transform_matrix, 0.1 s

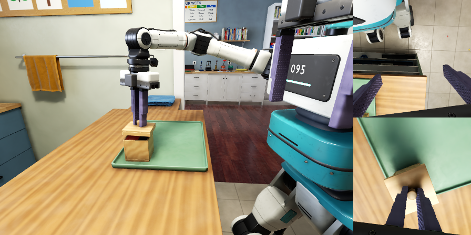R 563 -149 132, 6 4 -100, -77 64 -2, 19. L 263 172 269, 0 0 -100, 0 100 0, 128. Base. Camera 493 442 350, -9 -94 -33, -100 10 -1
right matrix: -0.641 -0.766 0.059 0.563 -0.765 0.643 0.038 -0.149 -0.067 -0.020 -0.998 0.132; gripper: 0.019
left matrix: -1.000 0.000 0.000 0.263 0.000 1.000 0.000 0.172 0.000 0.000 -1.000 0.269; gripper: 0.128
base: 0.000 0.000 0.000

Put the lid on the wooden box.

right matrix: -0.641 -0.765 0.061 0.564 -0.764 0.643 0.047 -0.149 -0.075 -0.017 -0.997 0.127; gripper: 0.015
left matrix: -1.000 0.000 0.000 0.262 0.000 1.000 0.000 0.172 0.000 0.000 -1.000 0.269
